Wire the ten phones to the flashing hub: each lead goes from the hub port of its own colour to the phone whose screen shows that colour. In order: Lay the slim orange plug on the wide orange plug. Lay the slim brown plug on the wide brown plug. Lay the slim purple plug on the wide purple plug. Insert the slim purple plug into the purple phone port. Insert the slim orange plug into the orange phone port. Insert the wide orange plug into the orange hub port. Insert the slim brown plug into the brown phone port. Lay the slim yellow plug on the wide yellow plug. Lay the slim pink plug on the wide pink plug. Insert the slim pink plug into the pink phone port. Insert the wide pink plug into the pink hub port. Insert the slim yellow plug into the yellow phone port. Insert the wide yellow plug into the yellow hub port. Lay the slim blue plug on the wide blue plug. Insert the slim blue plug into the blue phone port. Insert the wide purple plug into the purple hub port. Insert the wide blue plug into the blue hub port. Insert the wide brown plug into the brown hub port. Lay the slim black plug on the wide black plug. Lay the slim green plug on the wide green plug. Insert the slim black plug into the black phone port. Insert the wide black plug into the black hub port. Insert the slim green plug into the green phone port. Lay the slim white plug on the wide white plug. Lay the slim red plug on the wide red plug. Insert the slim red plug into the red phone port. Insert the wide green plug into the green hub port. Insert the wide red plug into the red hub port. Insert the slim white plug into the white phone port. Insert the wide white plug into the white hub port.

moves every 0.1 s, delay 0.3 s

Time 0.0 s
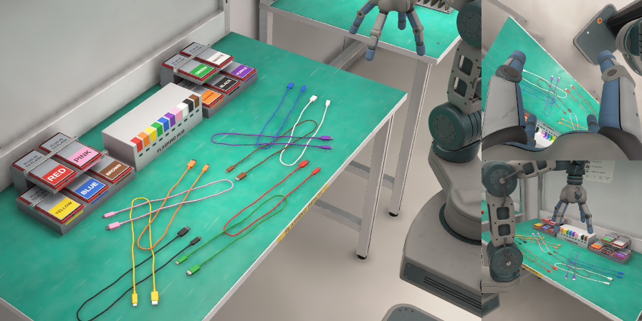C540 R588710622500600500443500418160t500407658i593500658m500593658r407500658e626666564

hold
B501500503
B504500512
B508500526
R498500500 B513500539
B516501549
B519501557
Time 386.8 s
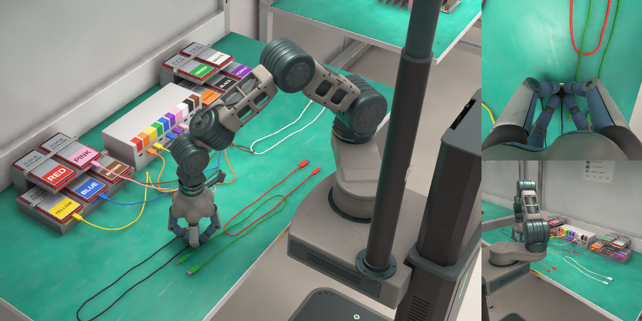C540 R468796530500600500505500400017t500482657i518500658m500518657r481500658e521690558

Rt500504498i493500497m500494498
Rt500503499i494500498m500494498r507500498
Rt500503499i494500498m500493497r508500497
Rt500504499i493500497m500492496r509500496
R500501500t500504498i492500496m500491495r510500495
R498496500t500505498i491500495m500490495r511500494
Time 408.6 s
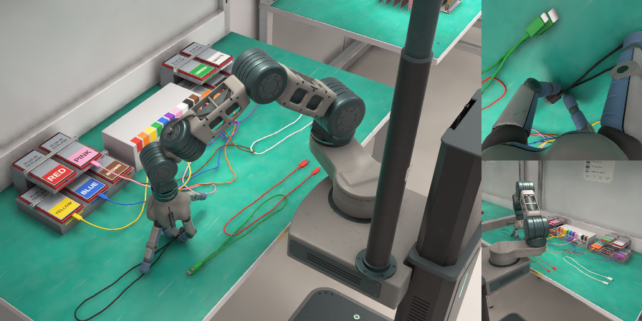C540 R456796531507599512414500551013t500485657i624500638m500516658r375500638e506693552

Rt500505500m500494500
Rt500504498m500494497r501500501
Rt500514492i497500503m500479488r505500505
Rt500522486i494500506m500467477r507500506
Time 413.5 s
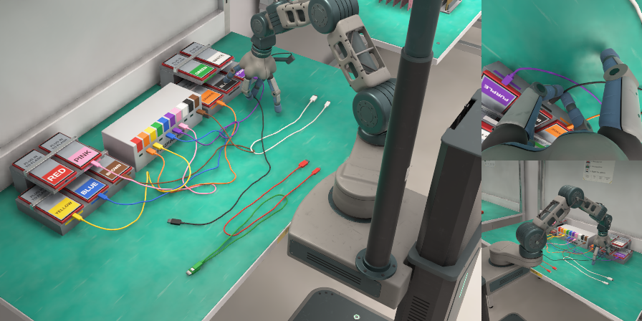C540 R503789675485598510444500417000t500491658i597500656m500510658r402500656e552689619

R495499504
R496500503
R496500503
hold
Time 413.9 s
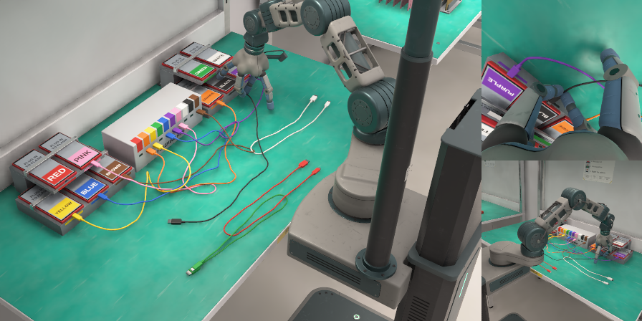C540 R498789679484598510443499418000t500491658i597500656m500510658r402500656e548692622

hold
R496498502
R495497503
R495497503
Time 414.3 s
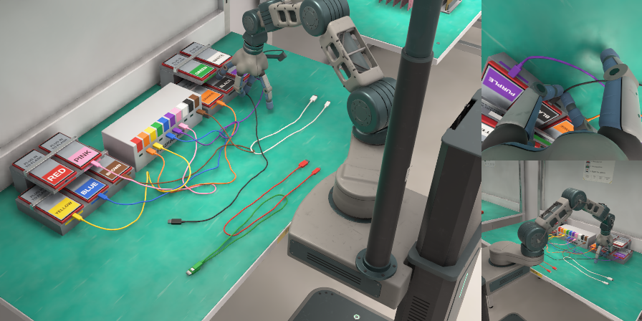C540 R497789680485598510443499418000t500491658i597500656m500510658r402500656e547693623

hold
hold
R494498504
R493498505
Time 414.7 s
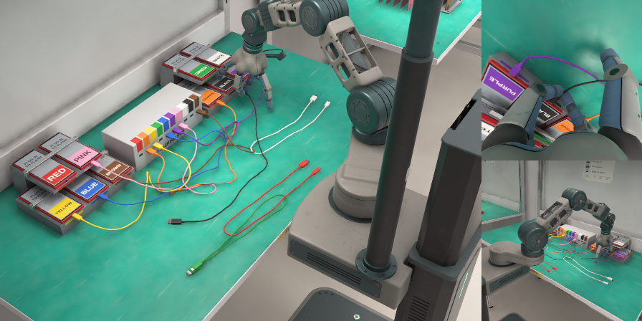C540 R497789680485598509443499418000t500491658i597500656m500510658r403500656e547693623

R491498506
R491498505
R492498505
hold
hold
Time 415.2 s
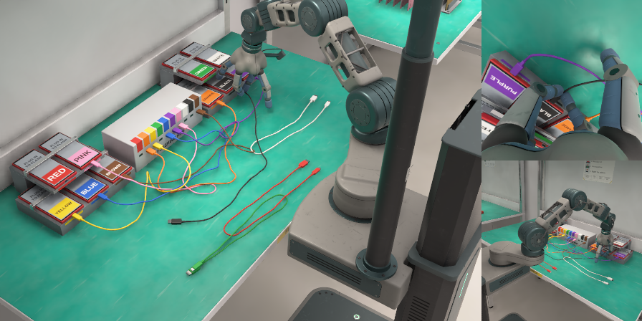C540 R496788680485598509443499418000t500491658i597500656m500510658r406500657e546693623

R491498506
R490498507
hold
hold
R492498505m500465474r496500498
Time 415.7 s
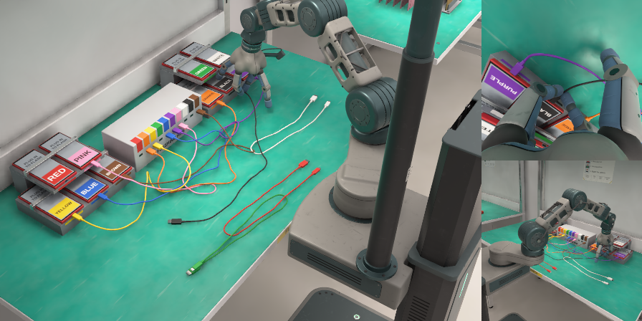C540 R496788680486599509443499418000t500491658i597500656m500510658r407500657e546694624

R493498504t500517489i507500497m500474482r491500496
R495498503t500503496i518500490m500492494r480500489
R496498502t500493499i521500487m500506499r479500489
R497497501t500491500i516500489m500508500r471500482
R499497500t500491501i511500491m500509501r469500479
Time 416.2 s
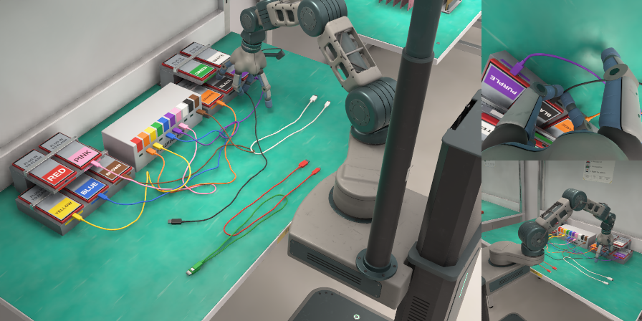C540 R496788680486599509443499418000t500491658i601500654m500510658r406500657e546694624

R503495497t500496501i507500494m500505501r468500476
R508491493t500495500m500506500r470500475
R515484489t500496500r472500476
R518479487m500503500r475500476
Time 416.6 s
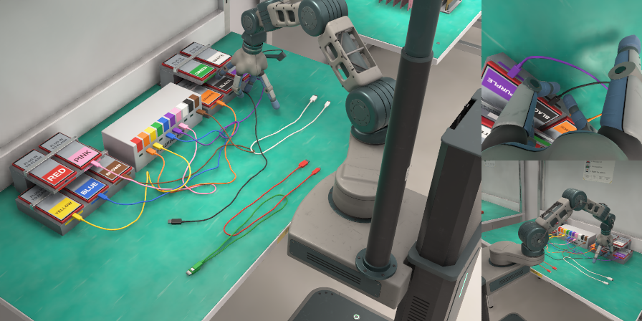C540 R497789680486599508443499418015t500482657i620500642m500517657r398500655e546693623

R515478489r477500477e522485484
R511484492r483500481
R507492496r498500498
Rr505500505
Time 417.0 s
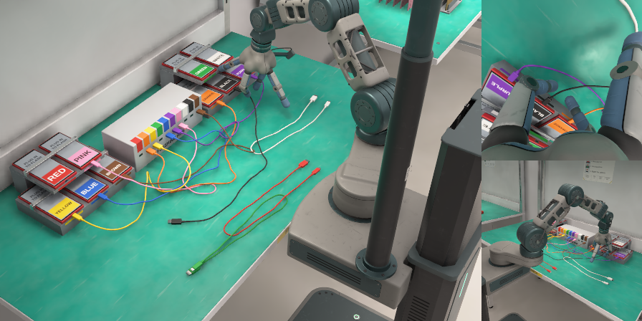C540 R504783675485598510443500418025t500478657i624500638m500522657r375500637e552687619

Rr507500508
hold
R499500498t500506500m500495500r503500503
R494499488500498500500t500510500
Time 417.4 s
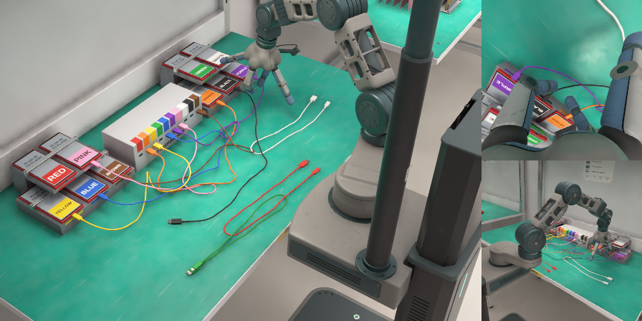C540 R506780673484598510443499418026t500477657i624500638m500522657r370500632e556685615

R489498476500496500500t500505500m500495500
R483496464500495500500t500505500m500495500
R478496455500494500500m500495500
R475496449500493500500t500508497i499500501m500489495r502500502
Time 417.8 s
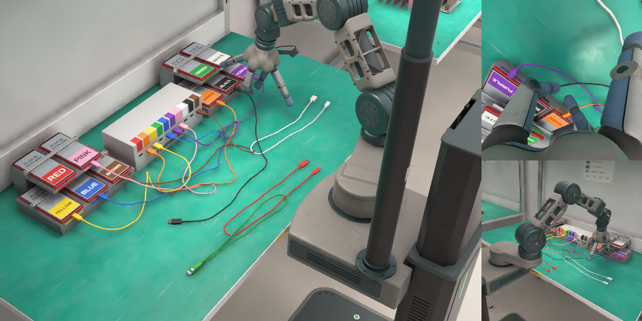C540 R505780671484598510444499417017t500483658i624500638m500519657r376500638e556684614

R475496447500493500500t500501500i500500499m500498500r500500499
R475496447499493500500i500500499r500500499
R475497447499492499500i501500499r499500499
R475498447500492499500
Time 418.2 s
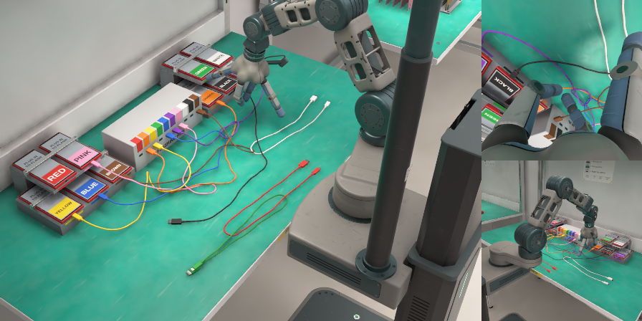C540 R497779653483598509451500413004t500489657i624500638m500512657r376500638e555679605

R475499447500492500500t500499500e492498481
R475499447499493500500
R475500447499493500500
R474500447500492500500
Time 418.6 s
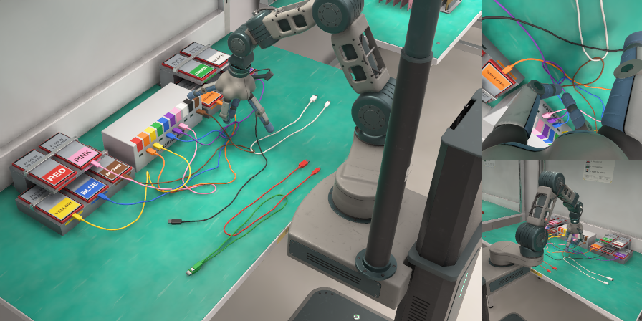C540 R485777627483598507462500407005t500488657i625500637m500512657r376500638e551675596

R474500447500492500500
R475499447499493500500
R474500447499493500500
R474500447500493500500
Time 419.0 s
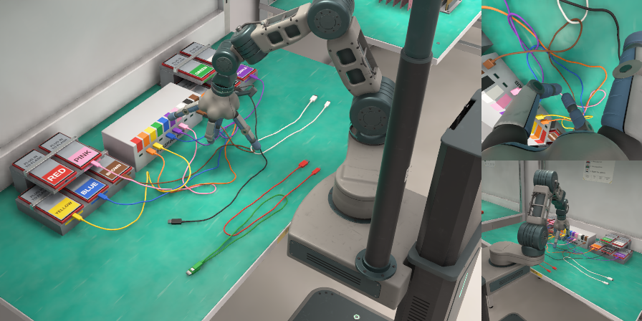C540 R475777604482598505473500404006t500487657i625500637m500512657r376500638e547674588

R475500447500493500500e481507482
R475500447500492500500e478506482
R476500447500492500500e476506481
R473500447500492500500e475507480
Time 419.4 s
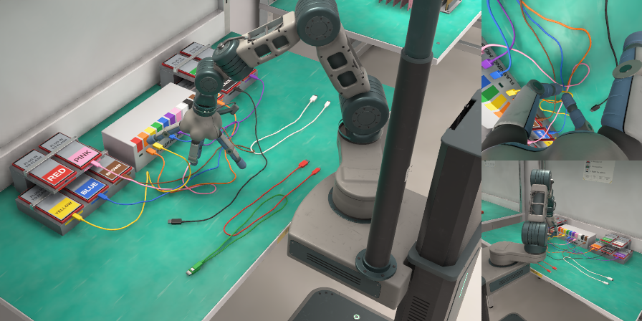C540 R464777581482598503483500401006t500487657i625500637m500512657r376500638e538674581

R476499449500493501500e477507480
R481499459499494501500e480507484
R485500471499496500500
R491500483500498500500
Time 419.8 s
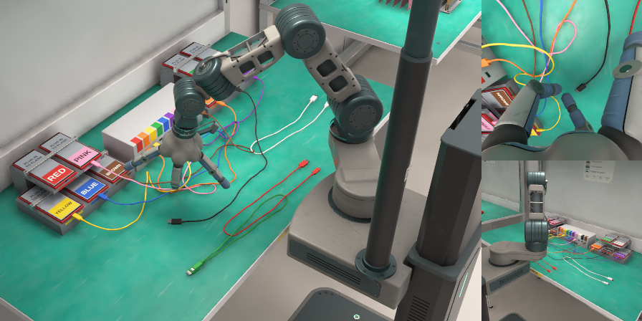C540 R454777558482598501494500400006t500487657i625500638m500512657r376500638e528678573

R496500490
R498500495500499501500
R499500498
hold
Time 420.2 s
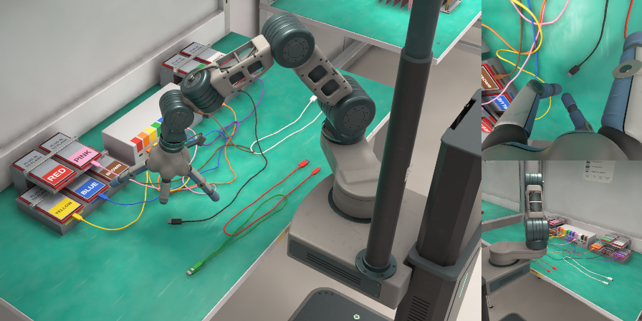C540 R448777547482598500499500400006t500487657i625500638m500513657r376500638e521680567

hold
hold
R509509500500499500500
R516519500500497499500
R517529500
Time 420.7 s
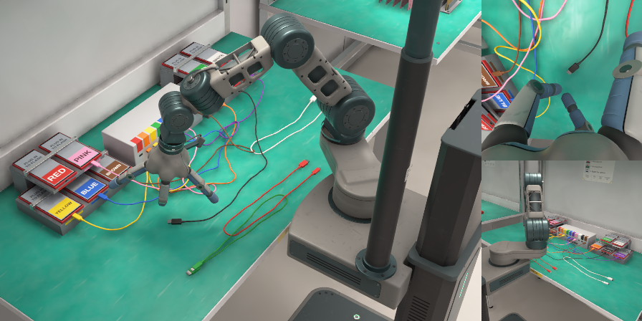C540 R448777546481598500500500400006t500487657i625500638m500513657r376500638e521680566

R513534500499498500500
R508529500
R503520500
R500512500
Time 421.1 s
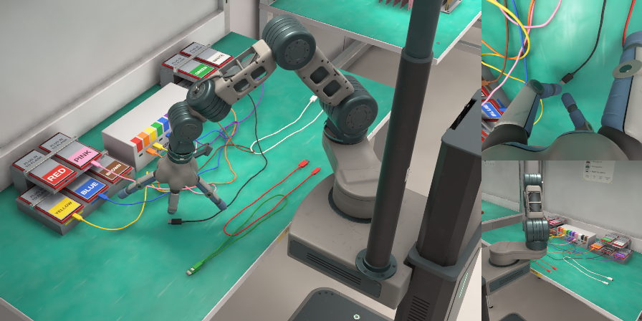C540 R454787546482598500503500400006t500487657i625500638m500513657r376500638e522681566

R500506500
R500502500
hold
hold
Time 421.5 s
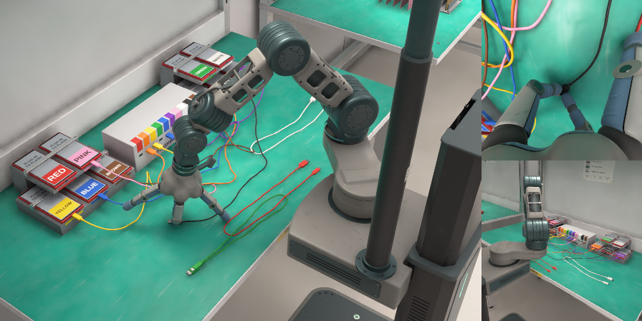C540 R455795546482598499504499400006t500487657i625500638m500512657r376500638e519684565

Rt500505500m500496500
Rt500500501
Rt500499500m500495500
Rm500494499
Rt500508496i498500502m500492495r502500502
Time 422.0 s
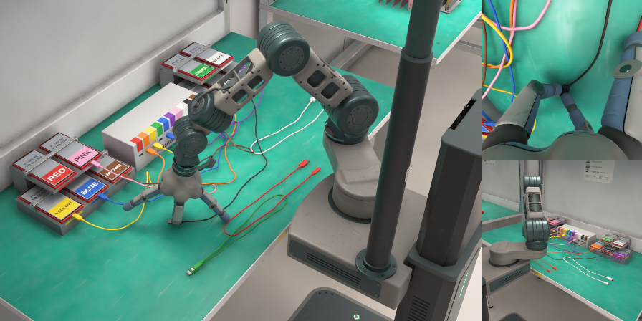C540 R455795546482598499504499400004t500489658i625500638m500512658r376500638e519684565

Ri496500504m500492495r504500503
Rt500508497i495500504m500493495r505500504
Ri497500503m500492495r505500504
Rt500506497i497500502m500491494r504500503
Rt500507497i496500503m500489494r503500503
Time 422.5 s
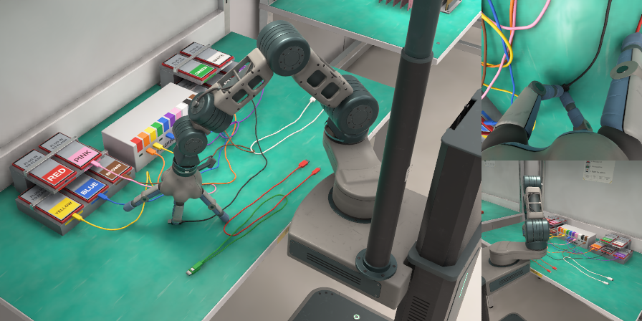C540 R455795546482598499504499400000t500491656i622500640m500508657r379500640e519684565

Rt500507496m500488493r503500503
Rt500508495i496500503m500486492r503500502
hold
Rt500509495i496500503m500484491
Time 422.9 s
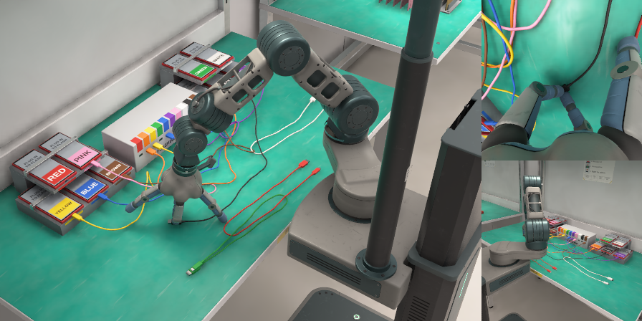C540 R455794546482598499504499400000t500492656i618500643m500509657r383500644e519684565

Rt500510494i495500504m500483489r502500501
hold
Rt500512493i495500504m500481488r502500502
Rt500513493m500480487r502500502
Rt500513492m500479486r502500502
Rt500514491i496500503m500478485r502500501
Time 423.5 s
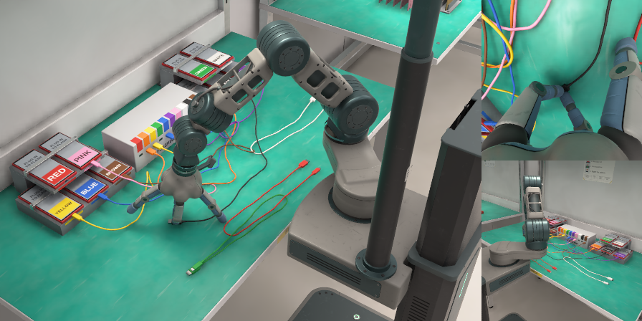C540 R455795546482598499504499400000t500492656i616500644m500508656r387500646e519684565

R500499501t500515491m500477484r502500501
R500488503m500476483r502500501
R500476509500501501500t500516490i496500503m500475482r502500501
R502470525500505500500i496500503r505500503
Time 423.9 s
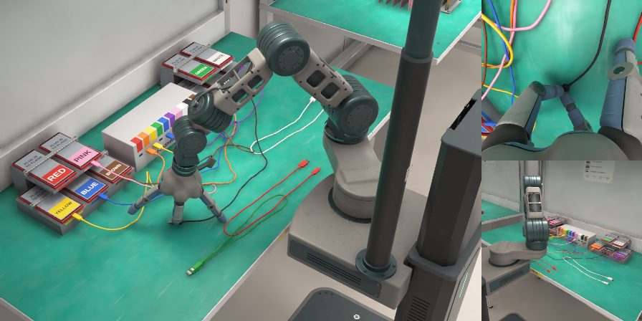C540 R455795546482598499504499400000t500492656i616500645m500508656r389500648e519684565

R503470542500508500500t500513492i494500504m500479486r507500504
R504473553500510500500t500515491m500477484r507500504
R504476557500511500500t500514491m500478485r507500504e519495522
R504481559500511500500t500515491i496500502m500477484r506500503
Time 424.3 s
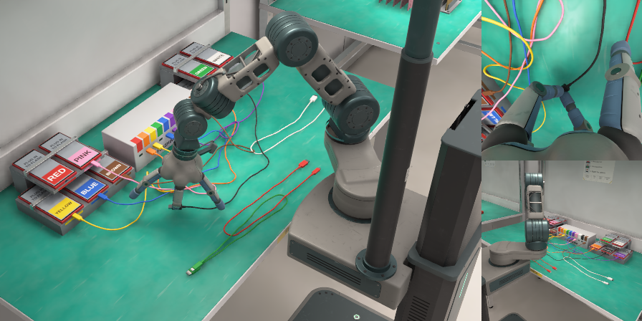C540 R455785553482598500499499400000t500492656i611500649m500508656r393500651e523680568

R505486560501511500500t500513492i496500502m500479486
R504492561501512500500i496500502
R504496562500512500500i495500502
R504497563500512500500
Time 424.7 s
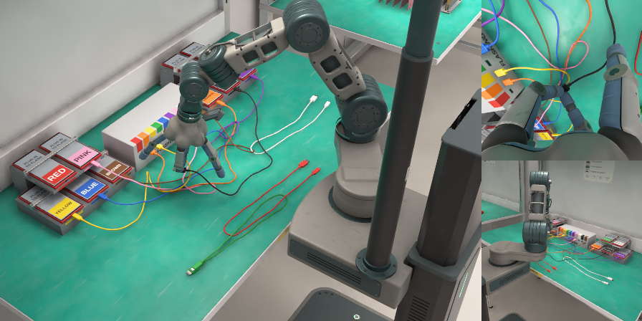C540 R457775578482598502483499401000t500492656i606500652m500508656r401500655e532677578

R504496562500512500500i495500502
R504494561501512500500
R505491562501512500500
R504489561501512500500t500515491m500477484e497511522
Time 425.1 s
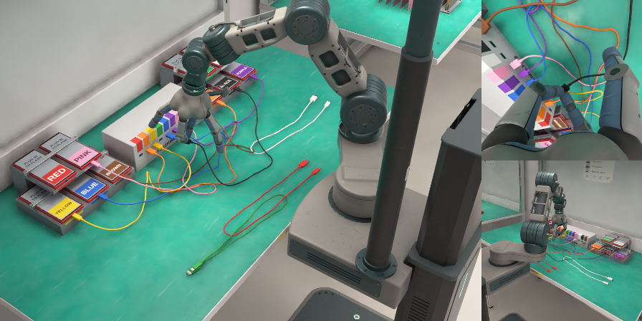C540 R458773605483598505466499406000t500492656i600500654m500508656r402500655e534677587

R502489559500511500500t500513492m500479486
R498492550500509500500
R492497539501506500500
R488502525501503500500t500516490m500475482
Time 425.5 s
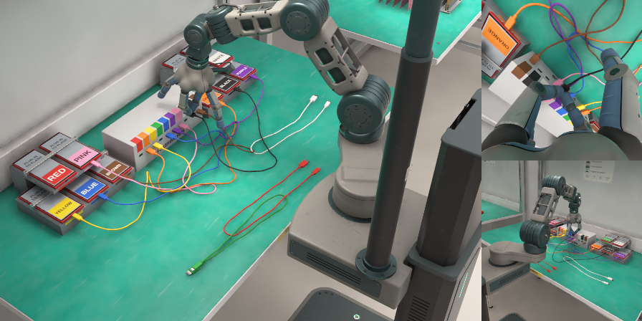C540 R460769631484598509450500413000t500492656i598500655m500508656r402500655e533680597

R488504514t500515491i499500501m500477484
R491503507t500513492m500479486
R495502503
R498501501
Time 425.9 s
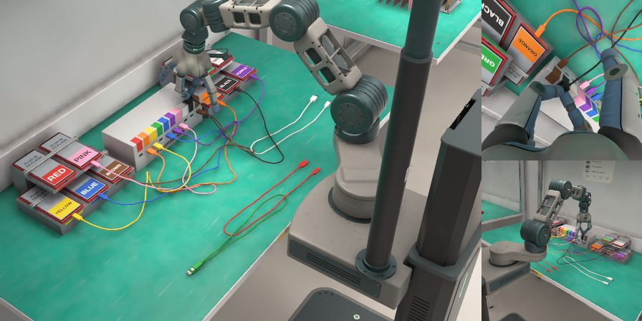C540 R457768645485598509444500417000t500492656i598500655m500508656r402500655e527685604

hold
hold
hold
R500504500
R500508500501501501500
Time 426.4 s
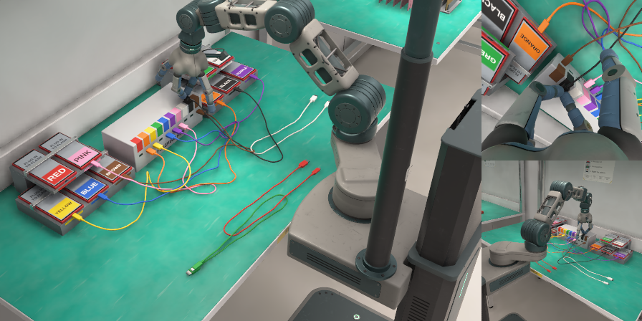C540 R454769647485598510444500417000t500492656i597500656m500508656r402500655e525687606

R501507499504501506500
R503503498507500510500
R504504498509500512500t500516490m500475483
R504504498509500513500t500519487m500471478
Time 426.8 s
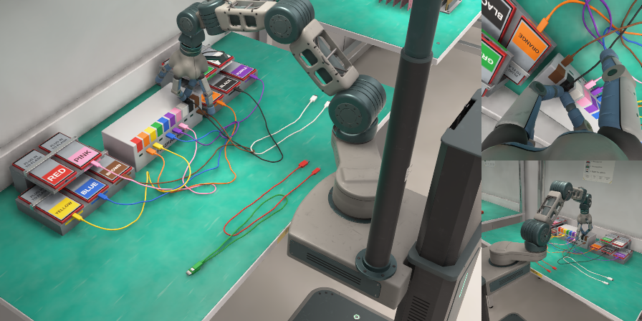C540 R454771647483598511443500418000t500492656i597500656m500508656r402500656e525687605

R504505498509500513500t500522485m500467474
R503505498508500512500t500525482m500463469
R502504499505500507500t500527479m500460464
Rt500529478m500459462
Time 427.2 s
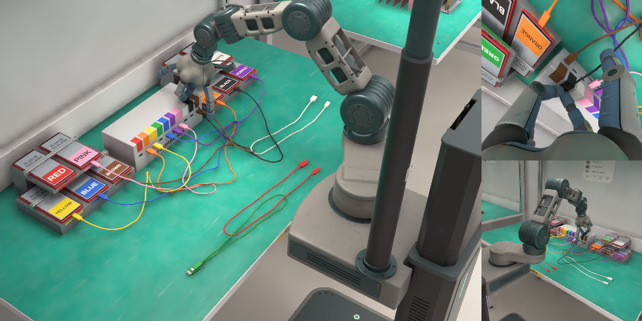C540 R455771647466591523443500418000t500492656i597500656m500508656r402500656e534683601

R501504500
hold
hold
R507497495
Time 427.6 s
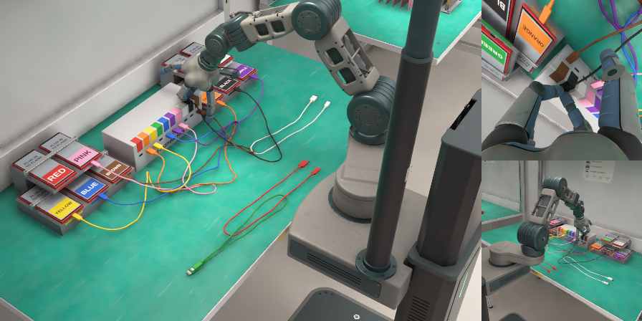C540 R455771647457586529443500418000t500492656i597500656m500508656r402500656e540681599

R515492489
R525492482500500499500t500527480m500461465r501500501
R532500477t500522485i497500501m500467474r504500502
R531512479498500498500t500517489i496500502m500474481r506500503
R524521484498500497500t500513492i497500501m500479486r503500501e511502495
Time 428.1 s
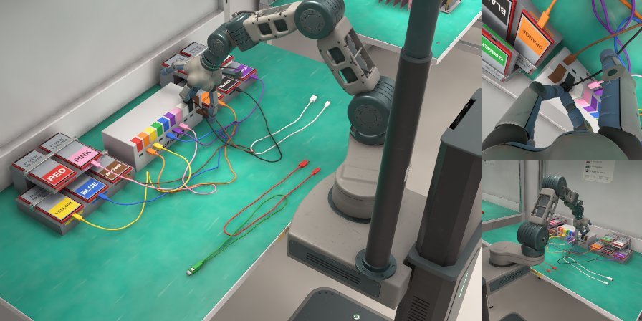C540 R458770645458586529443500418000t500492656i597500656m500508656r402500656e543679597

R512526491i499500500e500507499
R504526497499499499500i502500499r498500499
R499520500r497500499
R499512501i503500499r497500499
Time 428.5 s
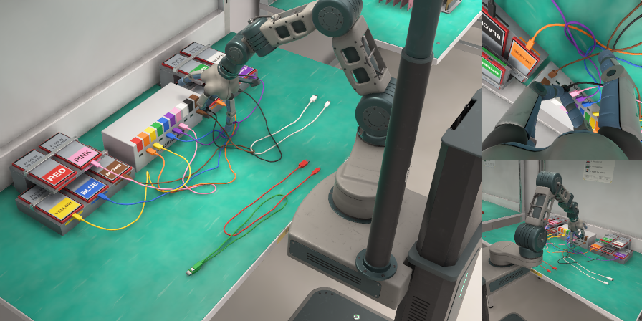C540 R470772637459587528443500418000t500492656i594500657m500508656r406500658e551676593

R499505500
hold
R500501500
hold
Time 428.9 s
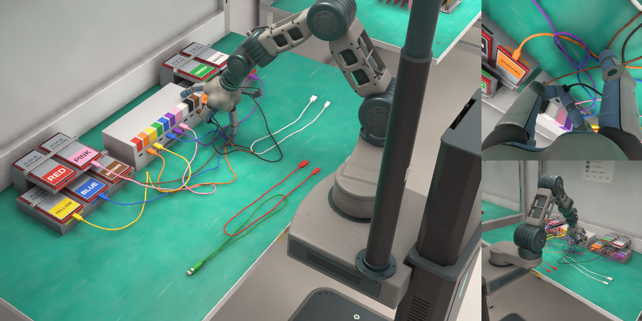C540 R471782636460588527444500417000t500492656i596500657m500508656r404500657e548679594

R500500500
hold
hold
hold
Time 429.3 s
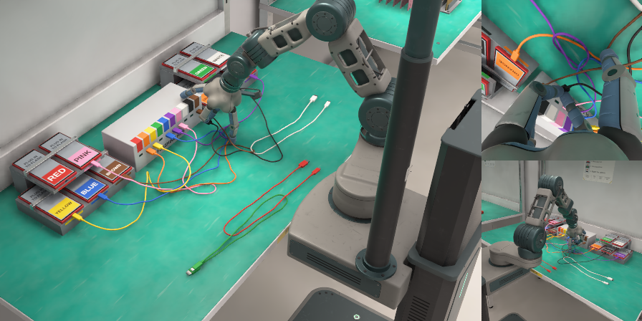C540 R471783636460588526444500417000t500492656i597500656m500508656r403500656e547679594

R491500507498500500500
R483501514496499501500
R483502514
R488500510498499501500
R492499506
R494500504
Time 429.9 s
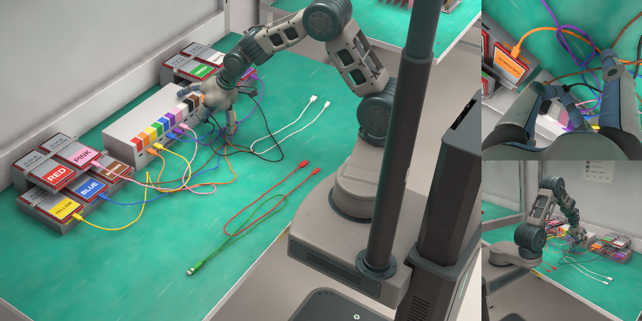C540 R469782637460588525444498417000t500492656i597500656m500508656r403500656e545681597

hold
Rt500515491m500476484
Rt500518488m500472479r499500499
Rt500521486m500468475
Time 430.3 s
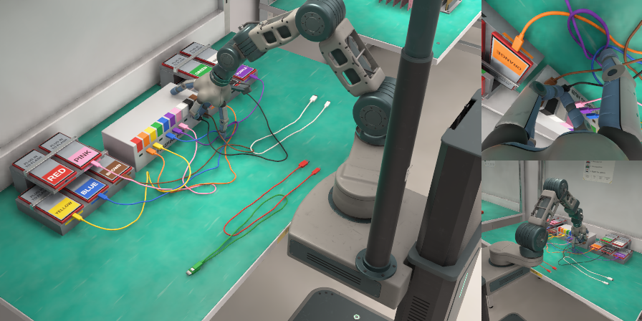C540 R464783641459589522445495416000t500492656i597500656m500508656r403500656e542683600

Rt500525482m500462468
Rt500528479m500459463
Rt500529477m500458460
hold
hold
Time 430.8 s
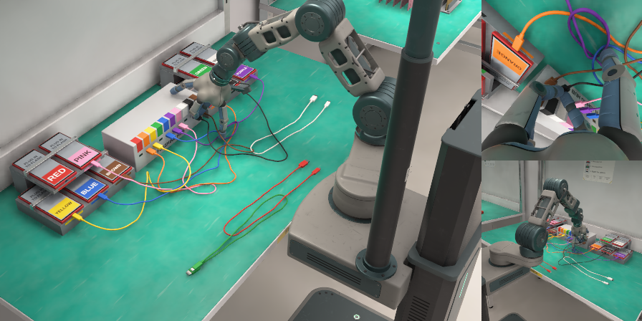C540 R464783641459589522445495416000t500492656i597500656m500508657r403500656e542683600

hold
R497500502
R496500503500499501500
R495500504
R495500504
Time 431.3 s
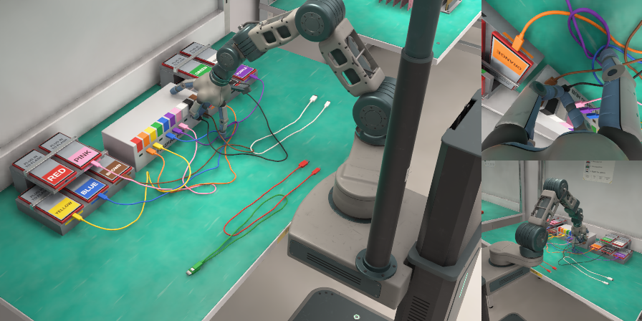C540 R464783641459589522445495416000t500492656i597500656m500508657r402500656e542683600

R495500504500500501500
hold
hold
R494500504
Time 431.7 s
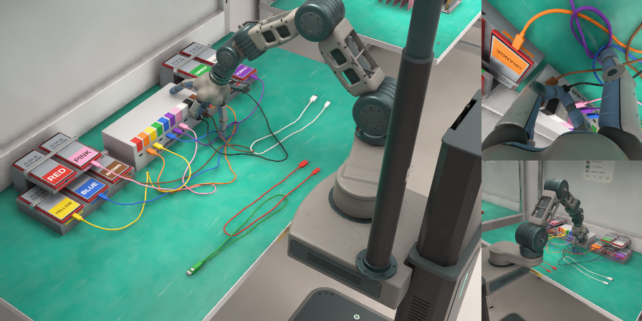C540 R463783642459589521446495416000t500492656i597500656m500509657r402500656e542683601

R492500505
R491500506
R490500507
hold
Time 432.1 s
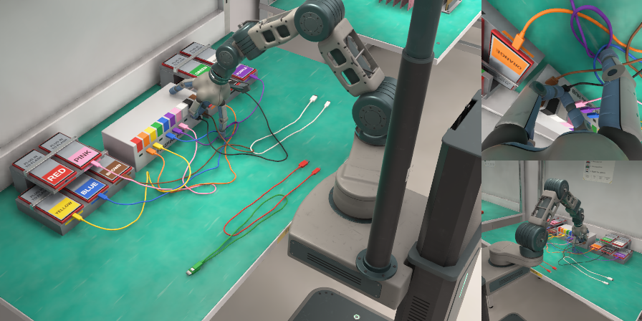C540 R463783642460589520446494416000t500493656i597500656m500509657r402500656e541683601

hold
hold
hold
hold
